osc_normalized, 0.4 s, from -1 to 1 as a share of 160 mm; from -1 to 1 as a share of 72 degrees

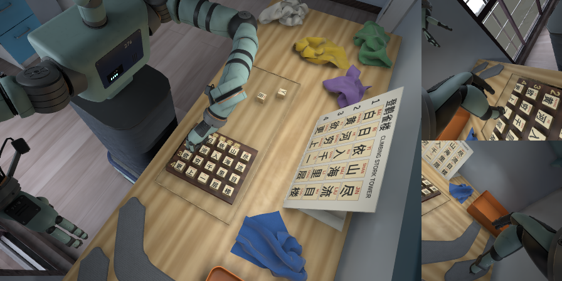R 419 -425 1084, 0 0 -100, 100 -1 0, 81, tips 13 -10 103, 18 89 104, 3 90 105. L 483 -78 934, 0 1 -100, 26 97 1, 20, tips 13 -17 104, 13 -62 105, 5 -37 62. Base. Camera 710 -331 1580, -28 39 -87, 82 57 -1

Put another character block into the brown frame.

done
